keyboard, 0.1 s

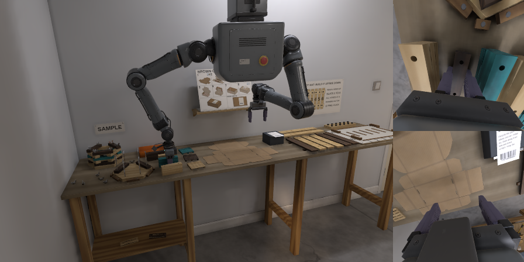R 395 390 1561, 0 100 0, 99 0 15, 94. L -188 603 1335, 0 100 0, -21 0 98, 29. Base. Camera 620, -1 28 96, 100 5 0

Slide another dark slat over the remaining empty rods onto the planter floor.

L> d1 r7 s1 x9
